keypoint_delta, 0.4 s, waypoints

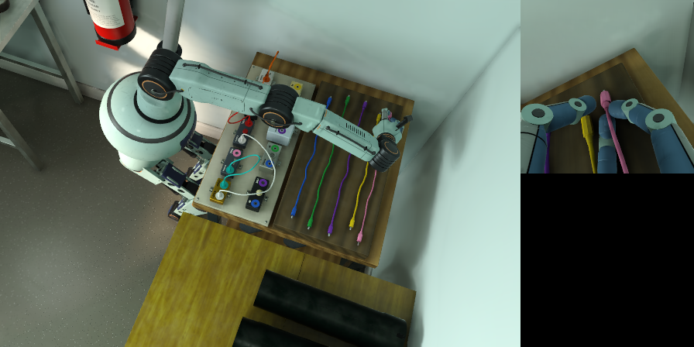R 546 1345 855, 33 48 82, 39 72 -58, 12, tips 0 -22 146, 9 5 146, -9 5 147. Base. Camera 2196, 7 90 43, 100 -8 0

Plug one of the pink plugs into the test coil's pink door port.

R500482500502504497498496503t500508500i500500500m500500500 B500500500
